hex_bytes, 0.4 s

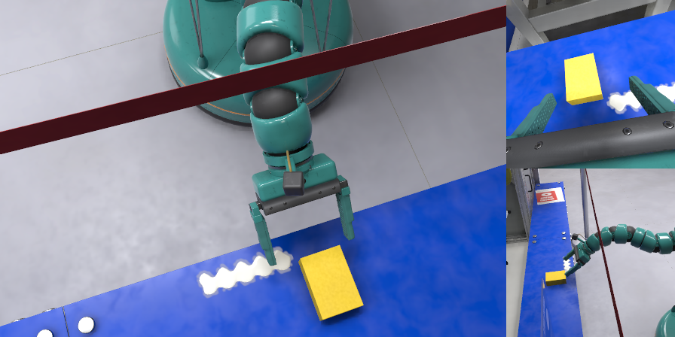R 90 760 153, 24 62 -74, -95 0 -32, 110. Camera 830, 1 94 33, 100 -1 0

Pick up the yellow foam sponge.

839732A0282480580914F
